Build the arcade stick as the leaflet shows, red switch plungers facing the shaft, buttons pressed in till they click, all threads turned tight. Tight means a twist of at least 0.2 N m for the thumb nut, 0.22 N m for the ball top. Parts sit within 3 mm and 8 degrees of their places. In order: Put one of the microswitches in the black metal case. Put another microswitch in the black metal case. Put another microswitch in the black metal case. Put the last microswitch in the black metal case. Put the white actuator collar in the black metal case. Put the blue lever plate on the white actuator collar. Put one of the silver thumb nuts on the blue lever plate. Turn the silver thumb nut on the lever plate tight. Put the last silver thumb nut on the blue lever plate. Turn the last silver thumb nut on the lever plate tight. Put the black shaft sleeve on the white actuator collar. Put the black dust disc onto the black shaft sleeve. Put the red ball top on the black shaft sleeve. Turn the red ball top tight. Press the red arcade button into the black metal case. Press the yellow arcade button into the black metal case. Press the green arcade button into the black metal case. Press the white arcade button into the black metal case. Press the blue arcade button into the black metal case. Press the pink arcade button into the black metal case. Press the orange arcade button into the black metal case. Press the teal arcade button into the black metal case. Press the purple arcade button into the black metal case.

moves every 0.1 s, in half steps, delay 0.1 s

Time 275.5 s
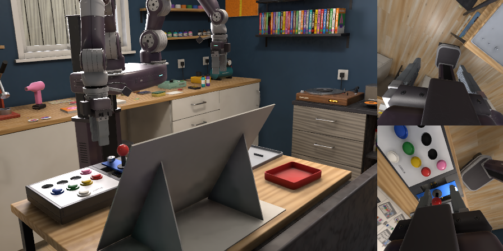C514 R442575505500600500444500583047e436461546 L536545656500600500463500407094e492437673

R629512546
R628522548
R628528548
R628530548
R624536546
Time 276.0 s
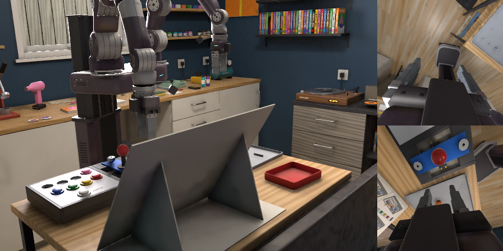C514 R475578517499600500444499583047e455463551 L536545656500600501463500407094e492437673

R618544544
R599556538
R573562529
R543560518
R518552508
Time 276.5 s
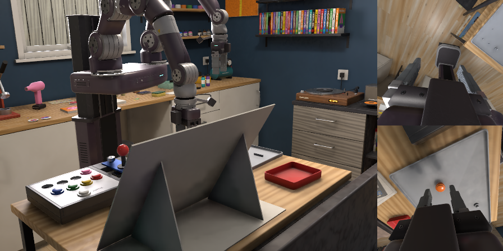C514 R502591526498600500444499583047e473476554 L536545656500600500463500407094e492437674

R504534505
R501518503
hold
hold
hold
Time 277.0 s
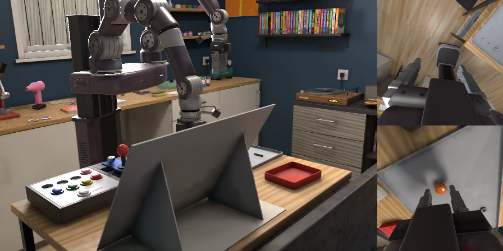C514 R504599527499600500444500583047e476483553 L536545656500600500463500407094e492437674

R501510505
R502520508
R503524507
R501522503
R499512502
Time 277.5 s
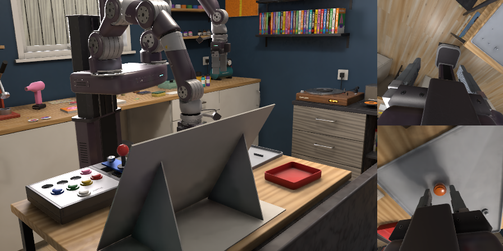C514 R505603528500600500444500583047e478486553 L536545656500600500463500407094e492437674

hold
R499498502
R497498501500500500460
R499498502500500500460
R499498502500500500462
